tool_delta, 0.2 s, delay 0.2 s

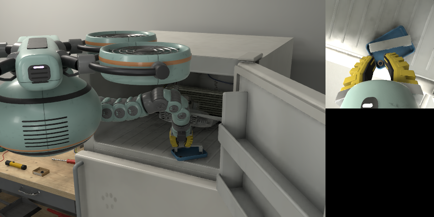R 68 578 1374, 3 89 45, 100 -2 -4, 21. Camera 648, 0 30 95, 100 1 0

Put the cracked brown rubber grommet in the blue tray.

R507517450491525513550
